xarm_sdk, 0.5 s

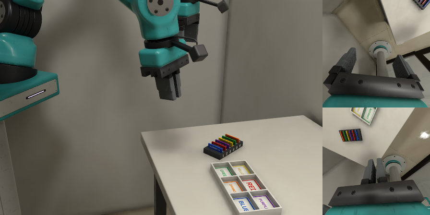R 696 -35 167, 15 8 -99, -23 -97 -11, 7. L 626 216 224, 0 0 -100, 0 -100 0, 94. Camera 972 -673 417, -39 84 -38, 91 42 0
right.set_servo_cartesian([695.8, -34.9, 167.2, -173.6, -7.1, -14.1])
right.set_gripper_position(67)
left.set_servo_cartesian([626.4, 216.4, 224.0, -180.0, -0.1, 0.0])
left.set_gripper_position(850)

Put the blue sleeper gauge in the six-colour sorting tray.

right.set_servo_cartesian([763.7, 22.5, 96.9, -169.8, -9.5, -20.0])
right.set_gripper_position(78)
left.set_servo_cartesian([626.3, 216.4, 224.0, -180.0, 0.0, 0.0])
